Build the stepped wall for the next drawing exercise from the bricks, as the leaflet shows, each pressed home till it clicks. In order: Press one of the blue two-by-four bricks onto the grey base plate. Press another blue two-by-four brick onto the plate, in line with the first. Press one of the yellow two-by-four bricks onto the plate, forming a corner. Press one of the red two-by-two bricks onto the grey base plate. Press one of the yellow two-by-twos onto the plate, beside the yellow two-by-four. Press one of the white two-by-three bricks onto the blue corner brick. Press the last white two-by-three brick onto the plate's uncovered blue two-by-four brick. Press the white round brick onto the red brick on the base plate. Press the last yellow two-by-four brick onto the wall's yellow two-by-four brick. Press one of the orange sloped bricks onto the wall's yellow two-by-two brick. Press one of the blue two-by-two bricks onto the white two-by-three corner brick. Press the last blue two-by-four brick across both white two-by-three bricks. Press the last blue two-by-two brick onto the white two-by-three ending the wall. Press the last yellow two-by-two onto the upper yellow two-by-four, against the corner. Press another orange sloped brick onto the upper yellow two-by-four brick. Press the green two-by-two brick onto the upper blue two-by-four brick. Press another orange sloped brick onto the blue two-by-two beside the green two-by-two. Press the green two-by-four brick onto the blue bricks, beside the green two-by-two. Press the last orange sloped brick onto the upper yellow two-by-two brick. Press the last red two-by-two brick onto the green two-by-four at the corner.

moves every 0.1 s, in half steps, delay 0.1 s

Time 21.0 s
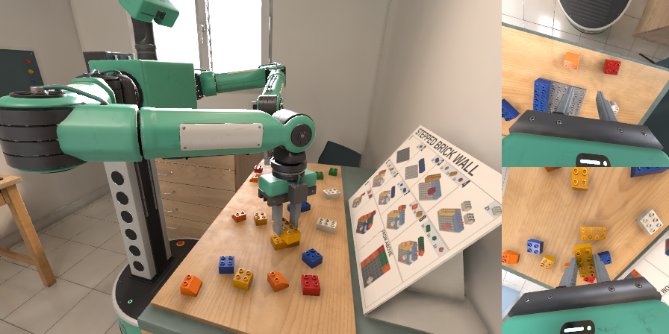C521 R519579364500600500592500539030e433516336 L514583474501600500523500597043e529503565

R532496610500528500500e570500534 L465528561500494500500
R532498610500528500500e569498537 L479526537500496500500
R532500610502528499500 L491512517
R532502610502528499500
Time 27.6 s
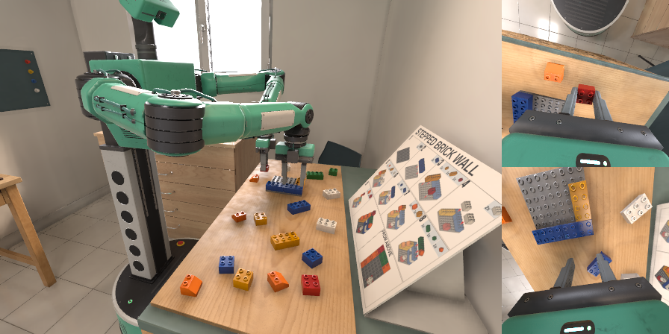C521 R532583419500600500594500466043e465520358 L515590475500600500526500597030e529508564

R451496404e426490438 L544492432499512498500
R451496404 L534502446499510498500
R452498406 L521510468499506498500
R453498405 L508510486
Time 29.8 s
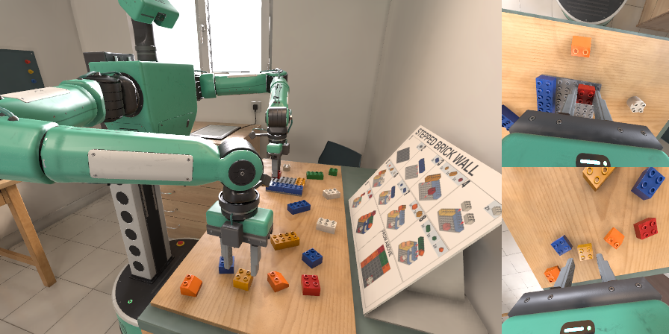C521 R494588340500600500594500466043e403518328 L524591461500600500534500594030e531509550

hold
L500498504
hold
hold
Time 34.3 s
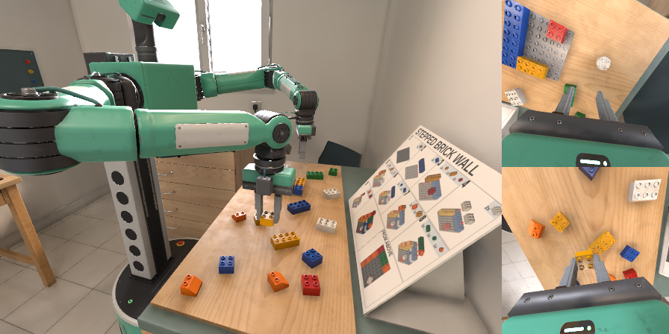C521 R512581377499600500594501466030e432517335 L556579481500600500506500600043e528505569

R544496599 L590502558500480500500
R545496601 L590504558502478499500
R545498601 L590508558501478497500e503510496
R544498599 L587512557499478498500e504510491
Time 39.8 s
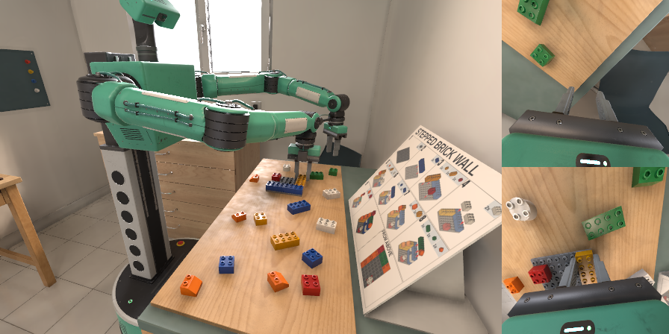C521 R548595455500600500594500466040e484527389 L590585502500600500476500597043e528510570

hold
hold
R496478497
R496442497
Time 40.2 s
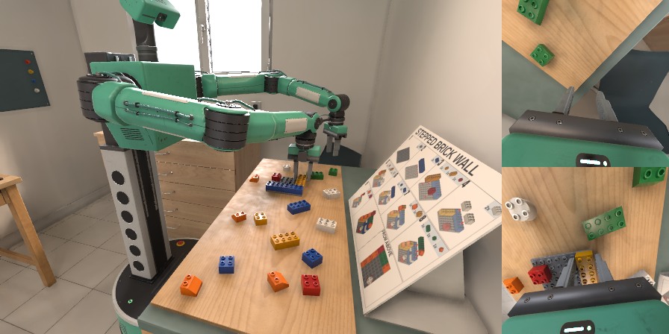C521 R548595455500600500594500466037e484527389 L590585502500600500476500597043e528510570

R496426481500512500506 L493492488
R496438452500532500500 L486480467
R496462422500550500500 L478474437
R496476403500558500500 L471478411e510494440
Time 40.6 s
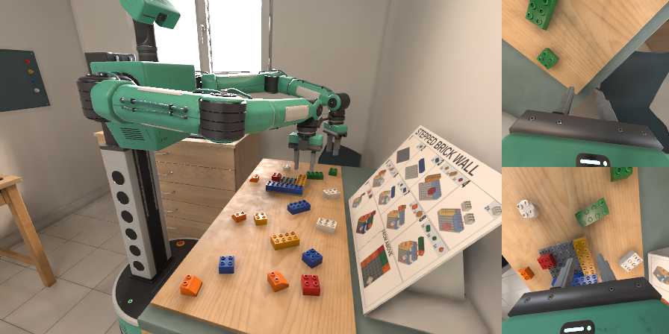C521 R548582447500600500585500448043e481521381 L588582496500600500476500597043e529509566

R497486396500562500500 L467488399e511494425
R496490395500564500500 L466492398e507496423
R496494395500564500500 L464496399
R496494395500564500500 L464498399
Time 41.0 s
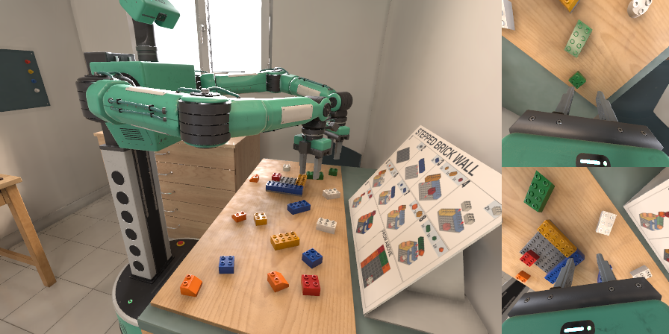C521 R548580428500600500558500419043e476520372 L583581478500600501476499597043e530508555

R497498396500562500500 L464502399
R497500396500562500500 L467502399e494508412
R496502395500564500500e468498463 L464506399e491512406
R495502397500562500500 L465506400e487516407
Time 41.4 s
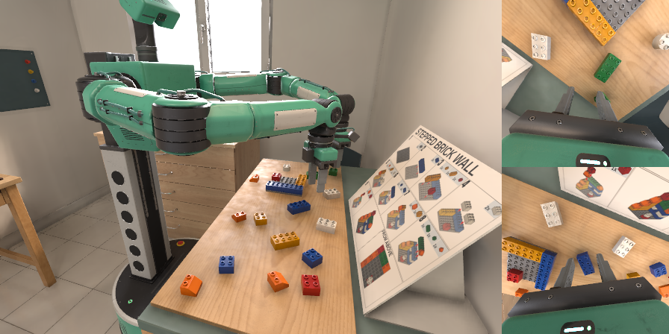C521 R548580406500600500516500401043e467520361 L576581456500600501476499597043e530509538

R498504398500562500500 L466512402e481518401
R496512399500562500500 L466516402
R496518411500558500500 L470520414
R497520433500546500500 L477522435
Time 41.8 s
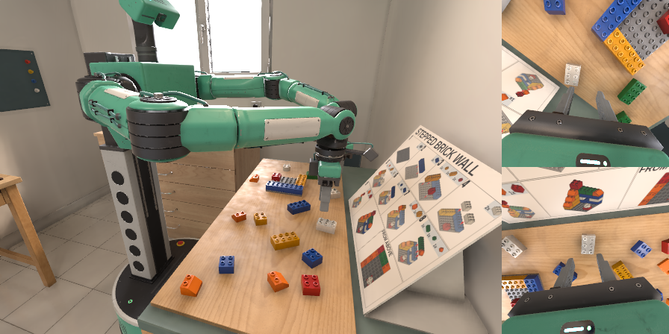C521 R547582382500600501466501406043e458520352 L568585433500600501476499597043e525513515

R499518462498530501500 L485520465
R499508487 L494510490
hold
R497496504 L497498504
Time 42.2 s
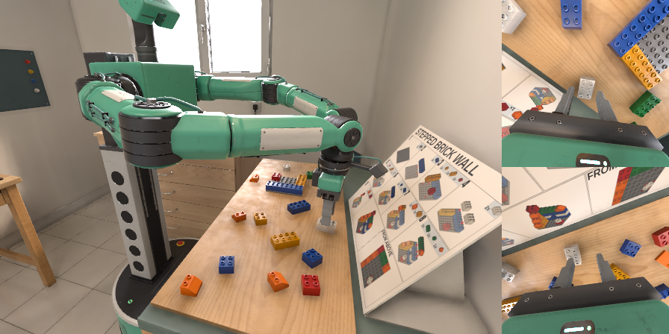C521 R547585377499600500454500411043e457522351 L567588428500600501476499597043e524516510

hold
hold
hold
R500498504 L498498505
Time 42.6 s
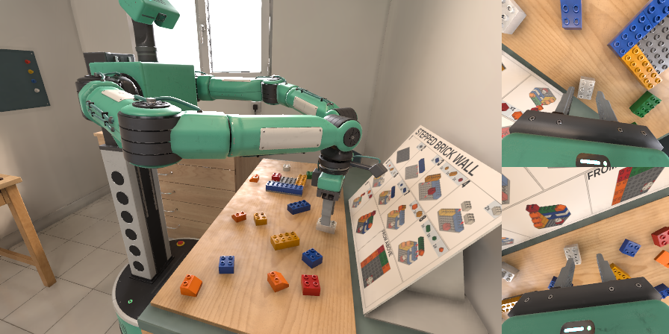C521 R547585376500600500454500411043e457522351 L567588428500600501476499597043e524516510

R499496507 L499498507
hold
hold
R498498501
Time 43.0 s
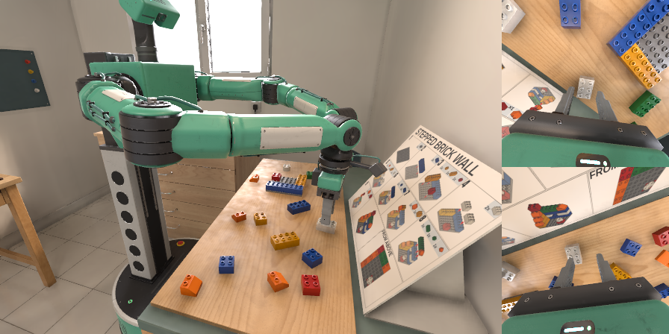C521 R547585377500600500454500411043e458522352 L567588428500600501476500597043e524516510

hold
L500508504
L502518503
L500528504
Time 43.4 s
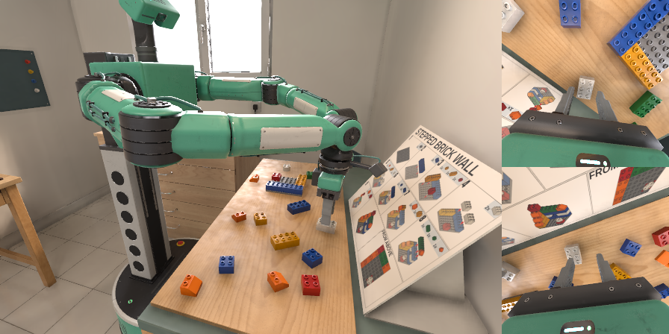C521 R547585377500600500454500411043e458522352 L567589429500600501476499597043e524516510

L499532503
L499526503
L497516504
L497504504
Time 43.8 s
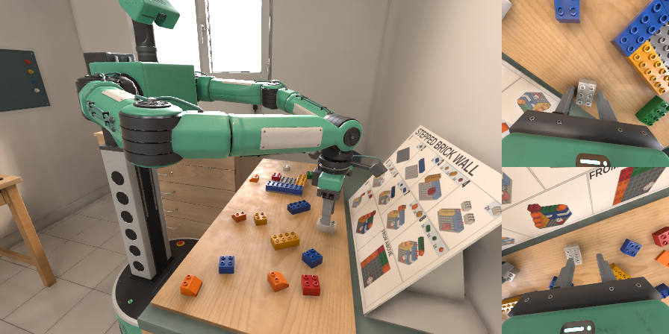C521 R547585377499600500454500411043e458522352 L568596429500600501476499597043e523521509

hold
hold
L498498501500500500460
L498498501500500500460
L497498502500500500460
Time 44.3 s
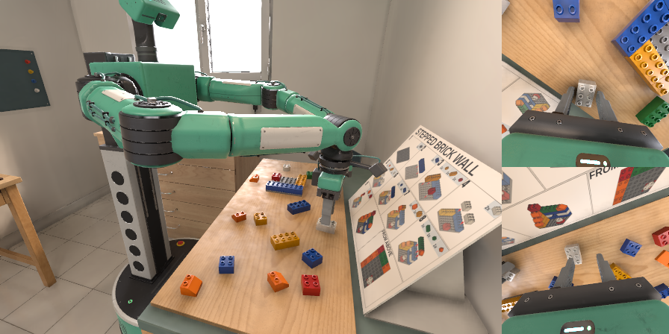C521 R547585377500600500454500411043e458522352 L568596429500600501476499597033e523521509

L497498504500500500490
L497498504500500500490
L497498504498500501490
hold
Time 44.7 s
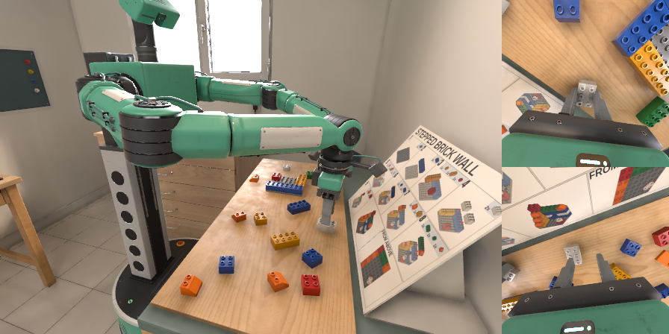C521 R547585377500600500454500411043e458522352 L567596429500600501476500597030e523521509

hold
hold
hold
L484474504500514500500e502482503
L465450508499528498500e511460524
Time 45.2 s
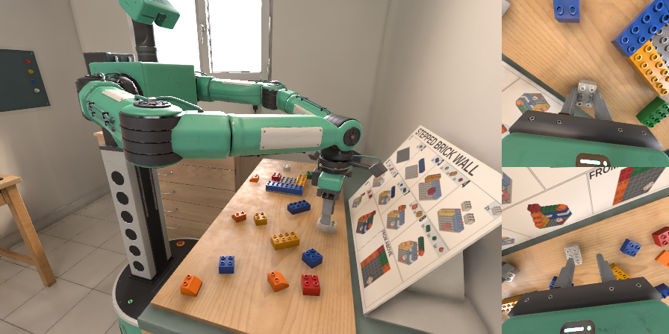C521 R547585377499600500454500411043e458522352 L566595429500600500480500598030e524520510

L438436516499540498500
L414444523500546500500
L401458523501550502500
L399474520501550502500e508476539
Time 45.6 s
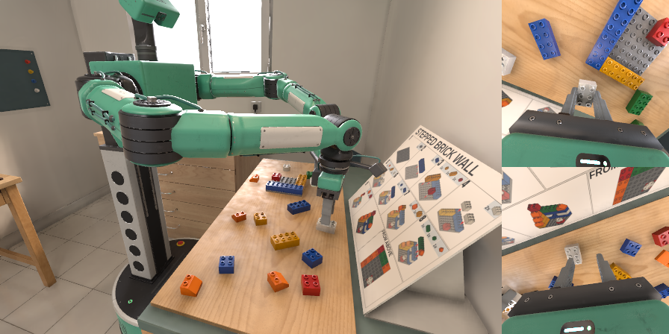C521 R547585377500600500454500411043e458521352 L551584432501600500511500599030e527510521

L417500516501542502500e505490520
L445520512501532502500
L472524507501518502500
L489514504500506500500
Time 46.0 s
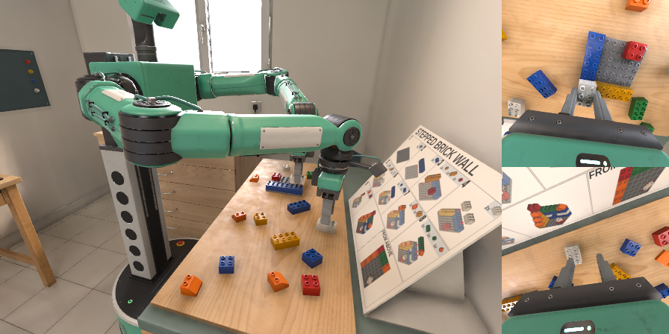C521 R547585377500600500454500411043e458522352 L539585434500600500534500594030e528509525

L497504504
L499500503
hold
hold
hold
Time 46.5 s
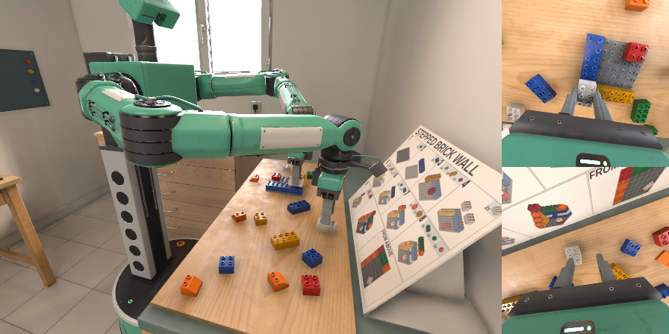C521 R547585377500600500454500411043e458522352 L538587434500600500534500594030e528510525

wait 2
L499502503
L500506504
L500508504
L499504503
L497504504
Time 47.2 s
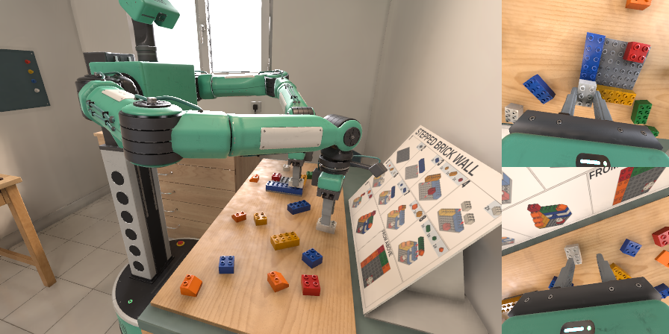C521 R547585377500600500454500411043e458522352 L539588434500600500534500594030e528511525

L497506502
L499510503
L499516503500498500500
L499524503
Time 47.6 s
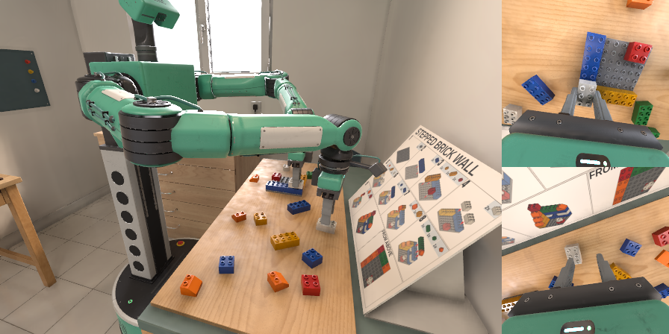C521 R547585377500600500454500411043e458521352 L538589434500600500534500594030e528511525

L499528503
L499524503500500500500
R501500502 L499522503
L499512503
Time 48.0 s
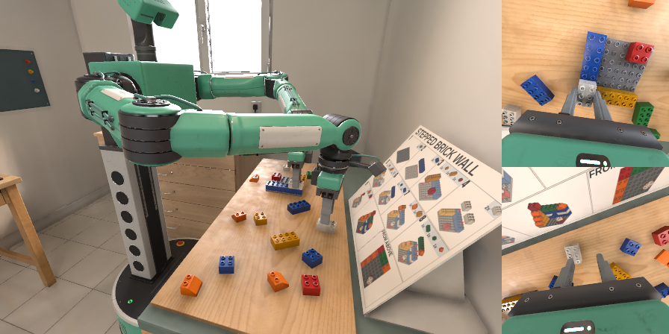C521 R547585377500600500454500411043e458522352 L538590434501600500534500594030e528512524

L499504503
L499500503
hold
hold
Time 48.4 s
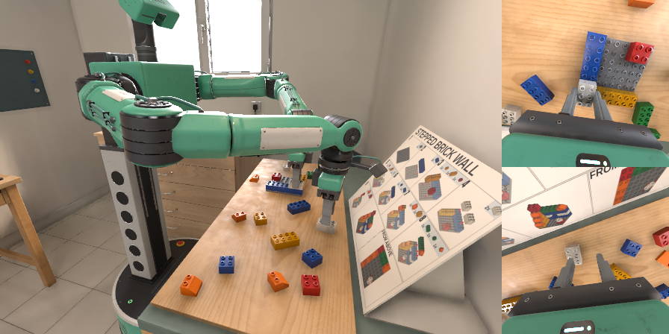C521 R547585377499600500454500411043e458522352 L539590434500600500534500594030e528512525

hold
L497500502500500500510
L497500502500500500507
hold
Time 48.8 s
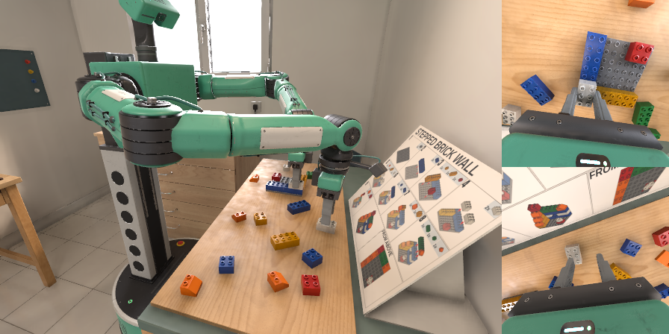C521 R547585377500600500454500411043e458522352 L538590434500600500534500594040e528512525

L499498503
R499500507 L499492503
R508510530 L499462503
R513518552 L498430508500500500506e499462507
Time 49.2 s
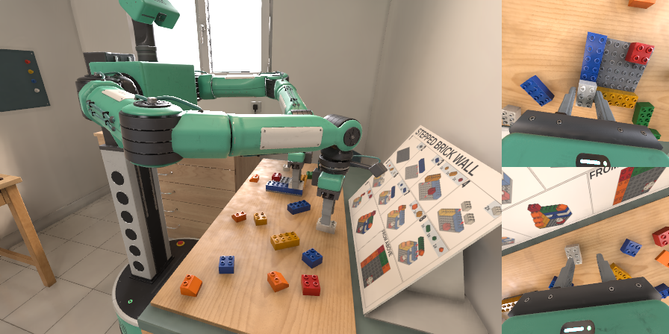C521 R547585377500600500454500411043e458522352 L538590434500600500534500594037e528512525

R511514544 L500430537500498500500e504460537
L501452571500496500500e509472566
L502478598500494500500e510480591
L503490608500494500500
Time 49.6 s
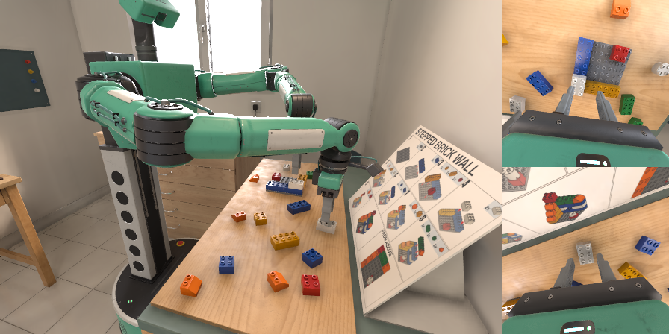C521 R549588384499600500454500411043e461523355 L539578441501600500533500595043e529504533

L502498614501494502500
L503504615501494502500
L502508614500494500500e491500606
L502512614500494500500e485502605
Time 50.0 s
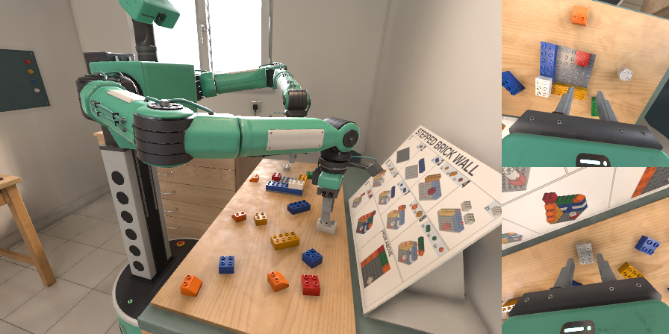C521 R549588384499600500454500411043e461523355 L540577467500600500528500596043e529502561

L502516611500494500500e480504596
L502522606501494502500
L499528585501494502500
L501530559
